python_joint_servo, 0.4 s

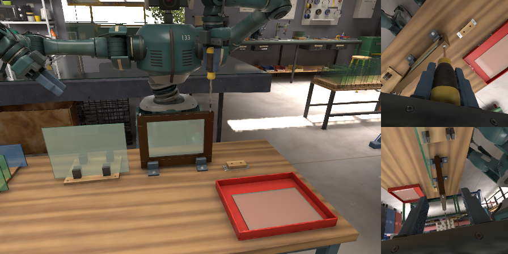R joints 106 81 -94 89 -46 99 -82, 392 -376 1077, -9 65 -76, -99 -14 0, 53. L joints 129 31 -103 103 124 -92 11, 394 102 1131, -1 2 -100, 84 54 0, 29. Torso joints 380. Base. Camera 1179 -112 1279, -90 17 -41, 18 98 1
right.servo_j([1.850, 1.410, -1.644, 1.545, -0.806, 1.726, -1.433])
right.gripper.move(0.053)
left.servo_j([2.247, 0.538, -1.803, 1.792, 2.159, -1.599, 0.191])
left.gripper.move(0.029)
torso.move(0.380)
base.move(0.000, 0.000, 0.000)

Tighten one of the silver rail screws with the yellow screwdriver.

right.servo_j([1.849, 1.412, -1.645, 1.547, -0.807, 1.724, -1.435])
left.servo_j([2.376, 0.514, -1.967, 1.798, 2.253, -1.492, 1.063])
left.gripper.move(0.001)
